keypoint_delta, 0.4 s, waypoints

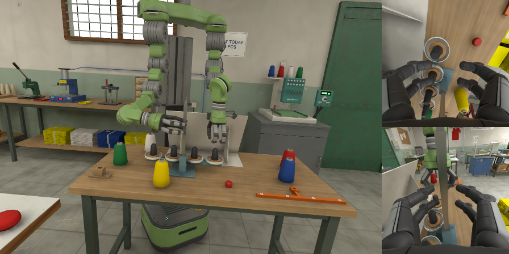R -22 224 864, 99 14 -5, -6 2 -100, 42, tips 18 -29 146, 18 29 147, -18 29 146, -18 -29 147. L 129 292 882, -1 100 0, 15 0 -99, 47, tips 18 32 130, 18 -31 131, -18 -32 131, -18 31 131. Base. Camera 452, 1 25 97, 100 -6 0

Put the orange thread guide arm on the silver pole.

R445499506503464490498437493t500500500i500499500m500500500r500500500 L500500500t500499500i500500500m500500500r500500500 B500500500
